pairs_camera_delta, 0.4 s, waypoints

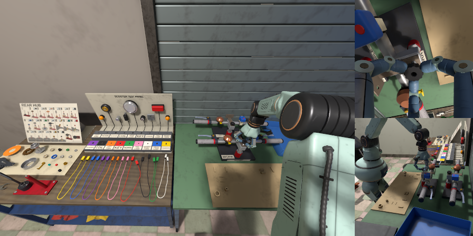R 412 153 729, 2 78 63, -75 43 -50, 25, tips 0 -21 131, 18 10 132, -18 10 132. Base. Camera 740, 0 -77 -64

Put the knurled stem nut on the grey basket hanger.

position x=+0 y=+5 z=+3 rotation rx=-0.4 ry=+0.6 rz=-1.3 grip=-15 thumb thumb_x=+0 thumb_y=+4 thumb_z=-2 index index_x=-8 index_y=-4 index_z=-5 middle middle_x=+8 middle_y=-4 middle_z=-5 | base forward=+0 left=+0 turn_left=+0.0
